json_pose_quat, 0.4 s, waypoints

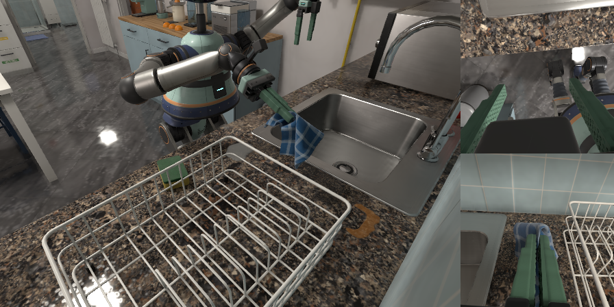R 677 -261 1092, 93 -4 -37, -5 -100 -2, 3. L 372 250 1119, -1 0 -100, 0 -100 0, 80. Camera 957 -718 1380, -58 55 -61, 69 72 -1
{"right": {"position": [0.677, -0.261, 1.092], "rotation": [0.008, 0.828, -0.025, 0.560], "gripper": 0.003}, "left": {"position": [0.372, 0.250, 1.119], "rotation": [0.001, 1.000, -0.001, -0.006], "gripper": 0.080}}

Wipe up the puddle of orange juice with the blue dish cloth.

{"right": {"position": [0.779, -0.273, 1.083], "rotation": [0.024, 0.769, -0.038, 0.638], "gripper": 0.006}, "left": {"rotation": [0.000, 1.000, 0.000, 0.001]}}
